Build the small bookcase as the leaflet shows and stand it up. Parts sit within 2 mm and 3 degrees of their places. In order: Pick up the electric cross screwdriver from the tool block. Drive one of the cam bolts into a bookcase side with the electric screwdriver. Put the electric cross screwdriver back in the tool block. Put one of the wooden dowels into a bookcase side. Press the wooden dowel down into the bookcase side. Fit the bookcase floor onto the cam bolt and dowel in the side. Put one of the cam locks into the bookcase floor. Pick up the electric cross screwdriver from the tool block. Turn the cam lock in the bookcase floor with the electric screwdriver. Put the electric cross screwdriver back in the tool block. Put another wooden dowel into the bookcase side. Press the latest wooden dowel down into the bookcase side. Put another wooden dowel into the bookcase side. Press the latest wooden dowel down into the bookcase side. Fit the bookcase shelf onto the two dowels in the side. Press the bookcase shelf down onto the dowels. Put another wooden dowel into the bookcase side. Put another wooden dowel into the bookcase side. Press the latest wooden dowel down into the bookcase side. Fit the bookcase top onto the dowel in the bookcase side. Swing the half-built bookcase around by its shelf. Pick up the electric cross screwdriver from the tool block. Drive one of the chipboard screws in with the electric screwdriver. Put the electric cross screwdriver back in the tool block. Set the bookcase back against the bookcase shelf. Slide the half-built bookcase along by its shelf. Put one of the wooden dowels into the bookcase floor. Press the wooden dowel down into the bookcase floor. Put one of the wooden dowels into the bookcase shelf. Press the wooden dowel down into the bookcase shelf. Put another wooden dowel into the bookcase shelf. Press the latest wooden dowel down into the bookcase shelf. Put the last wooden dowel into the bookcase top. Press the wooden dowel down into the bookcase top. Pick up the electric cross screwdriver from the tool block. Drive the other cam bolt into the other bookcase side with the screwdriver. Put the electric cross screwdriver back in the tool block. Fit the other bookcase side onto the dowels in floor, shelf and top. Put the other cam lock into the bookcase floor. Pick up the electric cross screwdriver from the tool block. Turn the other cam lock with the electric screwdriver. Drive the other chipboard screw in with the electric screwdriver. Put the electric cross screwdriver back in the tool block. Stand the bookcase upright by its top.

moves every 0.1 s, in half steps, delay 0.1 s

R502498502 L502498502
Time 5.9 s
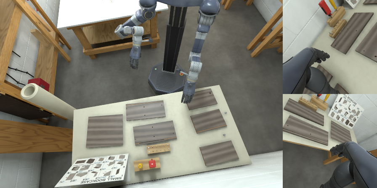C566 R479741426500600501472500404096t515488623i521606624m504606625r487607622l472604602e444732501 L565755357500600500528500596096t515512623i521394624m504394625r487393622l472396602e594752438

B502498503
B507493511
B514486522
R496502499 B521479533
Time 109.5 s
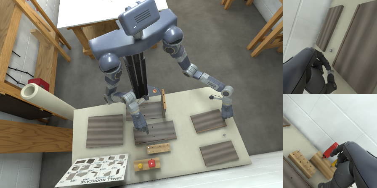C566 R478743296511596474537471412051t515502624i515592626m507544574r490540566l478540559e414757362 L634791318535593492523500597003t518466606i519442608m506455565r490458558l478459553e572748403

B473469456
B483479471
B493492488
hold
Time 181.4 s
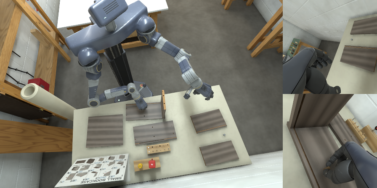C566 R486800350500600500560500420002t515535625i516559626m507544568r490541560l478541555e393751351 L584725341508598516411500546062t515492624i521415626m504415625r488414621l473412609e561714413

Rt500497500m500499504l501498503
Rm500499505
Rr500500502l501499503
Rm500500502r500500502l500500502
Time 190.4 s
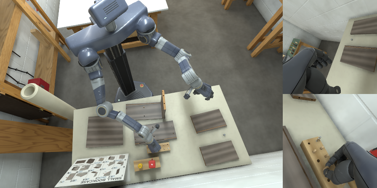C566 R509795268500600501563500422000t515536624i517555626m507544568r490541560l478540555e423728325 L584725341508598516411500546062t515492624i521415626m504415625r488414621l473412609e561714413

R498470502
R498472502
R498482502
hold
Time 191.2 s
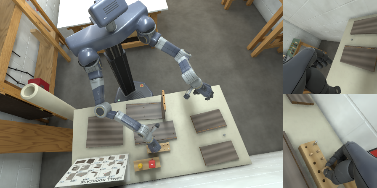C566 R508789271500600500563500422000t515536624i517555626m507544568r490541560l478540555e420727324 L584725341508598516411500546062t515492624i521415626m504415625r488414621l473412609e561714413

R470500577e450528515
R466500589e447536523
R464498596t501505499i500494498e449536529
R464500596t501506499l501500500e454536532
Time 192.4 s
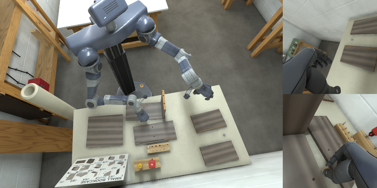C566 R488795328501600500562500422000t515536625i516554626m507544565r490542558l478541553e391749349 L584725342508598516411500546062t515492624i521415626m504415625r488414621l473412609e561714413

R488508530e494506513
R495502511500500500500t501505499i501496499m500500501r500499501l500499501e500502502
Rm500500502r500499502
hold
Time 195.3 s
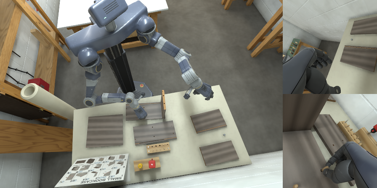C566 R486797331503600501562499422000t515537625i517555626m507544567r490542560l479540554e388749352 L584725341508598516411500546062t515492624i521415626m504415625r488414621l473412609e561714413

R498504502
R498504502
R498504500
R498504500
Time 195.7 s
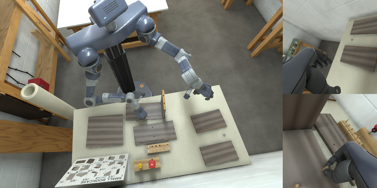C566 R486798331503600501562499422000t515537625i517555626m507544567r490542560l479540554e388749352 L584725341508598516411500546062t515492624i521415626m504415625r488414621l473412609e561714413

R498504502
R498504502
R498504500
hold
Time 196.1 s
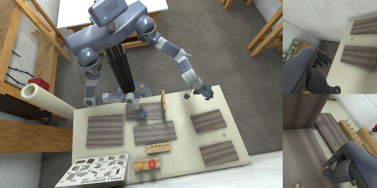C566 R486799331503600501562499422000t515536625i517555626m507544567r490542560l479540554e388750352 L584725341508598516411500546062t515492624i521415626m504415625r488414621l473412609e561714413

R498502502
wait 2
Rt500504499i500496499m500500501
Rt500501500i500499500m500500501
Rt500499500i500501500m500500499
Rt500498500i500502500m500500499
Rt500496500i500503500
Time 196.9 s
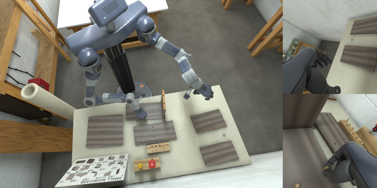C566 R486800331503600501562499422000t515535625i516557626m507544567r490542560l479540554e388750352 L584725341508598516411500546062t515492624i521415626m504415625r488414621l473412609e561714413

Rt501495500i500504500
Rt500496500i499506500m500499503r500500502l500500502
Ri499504499m500498504r500498503l500499504
Rt499500499m500499504r500498503
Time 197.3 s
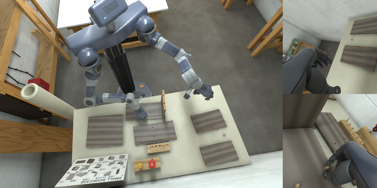C566 R486800331503600501562499422007t515531625i516562626m507543570r490541562l478540556e388750352 L584725341508598516411500546062t515492624i521415626m504415625r488414621l473412609e561714413

Rt500501500m500499503r500499503
Rm499500502l500500502
Rm499500502r500500502
R500494502r500500502
R501488504m500501501
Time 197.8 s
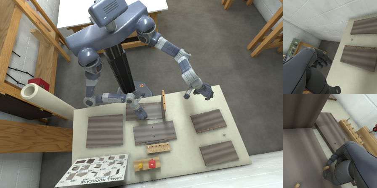C566 R486799331503600501562499422006t515532625i515563625m506543573r490540565l478539559e388750352 L584725341508598516411500546062t515492624i521415626m504415625r488414621l473412609e561714413

R503482506m500501501l501500500
R501478504
R500480502
R503488496
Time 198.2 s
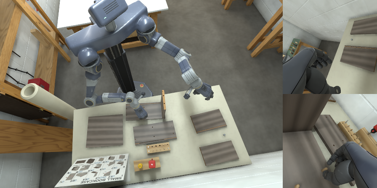C566 R486795331503600501562499422007t515532625i515563625m506543574r490540566l479539560e389750352 L584725341508598516411500546062t515492624i521415626m504415625r488414621l473412609e561714413

R509496491
R508500487
R509500489
R505498493
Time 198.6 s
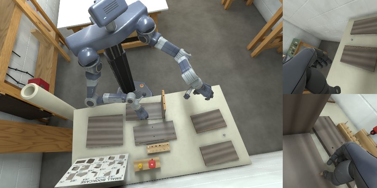C566 R488795329503600501562499422007t515532625i515563625m506543574r490540566l479539560e391750351 L584725341508598516411500546062t515492624i521415626m504415625r488414621l473412609e561714413

hold
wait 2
R498504500
R498506500
R498506500
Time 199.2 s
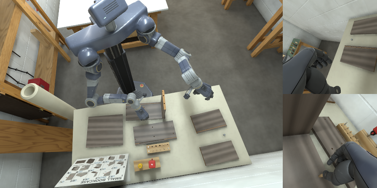C566 R489795328503600501562499422007t515532625i515563625m506543574r490540566l479539560e391750351 L584725341509598516411500546062t515492624i521415626m504415625r488414621l473412609e561714413

R498506500
R498510500
R498512500t500500499
R498518502
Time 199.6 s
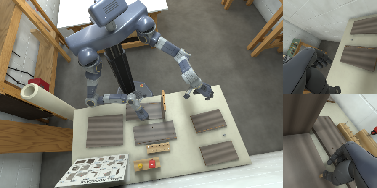C566 R489796328504600501562499422007t515531625i515563625m506543574r490540566l479539560e391750351 L584725342509598516411500546062t515492624i521415626m504415625r488414621l473412609e561714413

R498524502
R498526500
R498530498
Rt501499501
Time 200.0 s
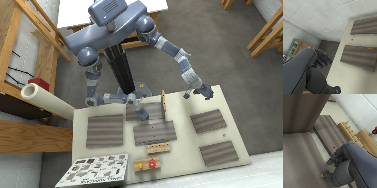C566 R489798328504600501563498422007t514532623i515563625m506543574r490540566l479539560e391750351 L584725342509598516411500546062t515492624i521415626m504415625r488414621l473412609e561714413

R498528498
Rt502499502
Rt502499502
Rt503499502
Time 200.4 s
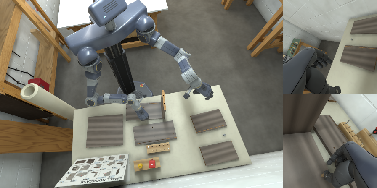C566 R489798329504600502563499422006t514532623i515563625m506543574r490540566l479539560e391750351 L584725342509598516411500546062t515492624i521415626m504415625r488414621l473412609e560714413

Lt500502500i500497500m500499500r500502500
Rt503498502 Lt500508501i501490501m501494501r500515496l500506501
Lt500515500i502485500m502486501r501535481l504533495
Rt504498502 Lt500517499i502486499m502482500r502542458l507549473
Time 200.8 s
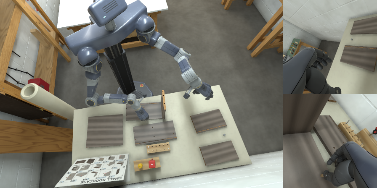C566 R489797328504600502563499422006t514532624i515563625m506543574r490540566l479539560e391750351 L584725342509598516411500546079t515500625i522405626m505408626r488432615l474424611e560714413

Lt500512498i502489498m502485499r502529454l506539454
Rt504497501 Lm501492499r501509468l502515458
Lr501501486l499500476
Lr500500495l500499494
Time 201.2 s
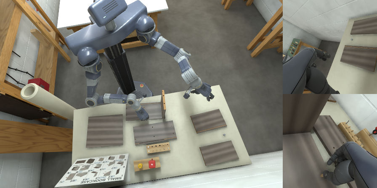C566 R489797328504600502563499422006t514532625i515563625m506543574r490540566l479539560e391750351 L584725342509598516411500546096t515512623i524395625m506394625r490459569l478462562e560714413

Rt504497501 Lr500500498l501500498
Lr500500498l501499499
Ll500499499
Rt505497501
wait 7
R498514500t505493501i500503500 L497510521496508499500t500494501i500503501m500503500
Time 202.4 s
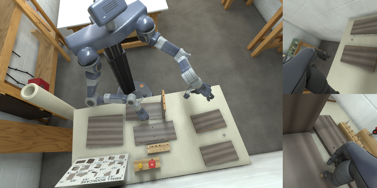C566 R489798328504600502563499422007t515531624i515563625m506543574r490540566l479539560e391750351 L584725342509598516411500546096t515512623i524395625m506394625r490460566l479461560e561714413

R498498500t505483501i500511500e499496496 L494520545492516497500t500484501i500511501m500511500
R500480502t504472500i500519500 L493526568488520498500t500484501i500512500m500512500
R499462504t500471499i500523500 L489528580483524496500t500487500i500510499m500512500
R497448506t496486499 L483530587481528494500t500487500i500509499m500512500
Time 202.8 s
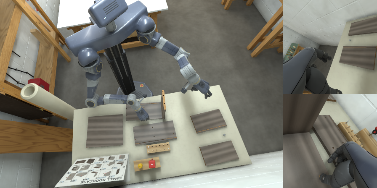C566 R489795328503600502562499422034t520511625i515577626m506544574r490540566l479539560e391749350 L584730352512599507417506556076t515497624i524407626m506405625r490460566l479461560e560727430

R497440504t496497500 L483530587483528494500t500485500i500512500m500512500e457574613
R498428500t497503500 L485532583483528496500t500485500i500513500m500512500
R500414498e520482465 L487534580483528496500t500489500i500513500m500512500
R500408500e525478458 L487532580485526496500t500498500i500512500m500512500
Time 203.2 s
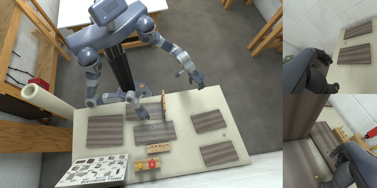C566 R489780328504600501562499422048t516504624i515589625m506544574r490540566l479539560e394747345 L581737370516598491432518571045t515480624i524421625m506419625r490460566l479461560e546744454

R498412500e527476460 L488530578485524496500t500499500i500505500m500505500
R498426502e526478466 L491524566487522496500t500498500i500504500m500505500
R498444502e521482473 L493518551490516497500t500495499m500502499l500500499
R498470500 L496510529496508499500t502482495i499509498m500509497r500500497l500500497
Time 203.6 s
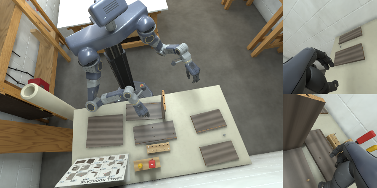C566 R489762328504600501562498422047t515504624i515589625m506544574r490540566l479539560e399742338 L579742384516596477445528579033t515477624i524430625m506429625r490460566l479461560e524755464

Lt500496500i500502500m500502500r500500499l500500499
Lt501488497i499507499m500507499r500500498l501500499
Lt499509503i500496501m500497502r500500502l501500501
L498500502500500500500
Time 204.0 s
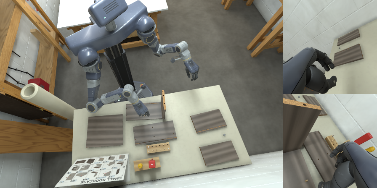C566 R489760328503600501562499422047t515504624i515589625m506544574r490540566l479539560e399742337 L578743386516596476447529580015t516466622i523436624m506435624r490460564l479461558e523755464

Lt499510502i501495501l500500501
B501502498
B506506494
B512513487
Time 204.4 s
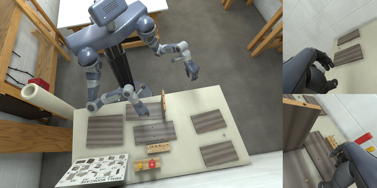C566 R489760328504600501562499422047t515504624i515589625m506544574r490540566l479539560e400742337 L579743386516596476448529580029t515475624i524431625m506431625r490460566l479461559e524755463

B519520480
B524527473
B530532467
B535537462
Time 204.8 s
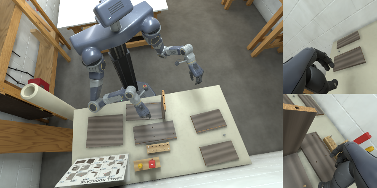C566 R494760323504600501557499418047t515504624i515589625m506544574r490540566l479539560e407742338 L588743374515596475453529584030t515475624i524431625m506431625r490460566l479461559e541755454

B539541457
B542544454
B545546451
B547548449
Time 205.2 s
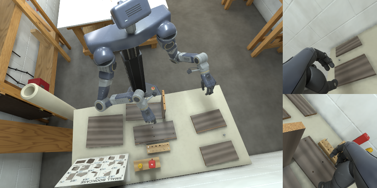C566 R504760312504600500545499411047t515504624i515589625m506544574r490540566l479539560e421742339 L604743351511596473465529589030t515475624i524431625m506431625r490460566l479461559e569755435

B548549448
B548549449
B547548450
B545546451
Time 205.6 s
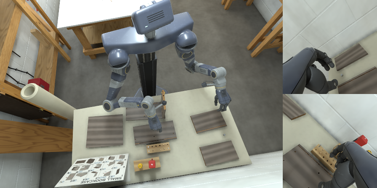C566 R514760297503600500530499405047t515504624i515589625m506544574r490540566l479539560e435742337 L619744320506596472479529593030t515475624i524431625m506431625r490460566l479461559e597755408

B542543454
B538540459
B533535464
B528530468
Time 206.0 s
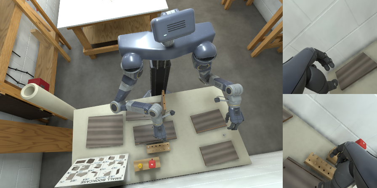C566 R521760283503600499517499402047t515504624i515589625m506544574r490540566l479539560e447742334 L627744291503596471492529595030t515475624i524431625m506431625r490460566l479461559e617755384

B523524474
B517519481
B511512488
hold
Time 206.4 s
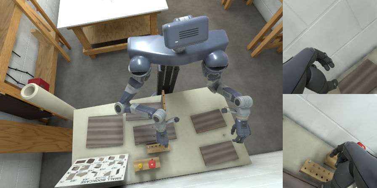C566 R523760276503600499510499401047t515504624i515589625m506544574r490540566l479539560e452742332 L630744276500596471499529596030t515475624i524431625m506431625r490460566l479461559e625755371

hold
hold
hold
hold
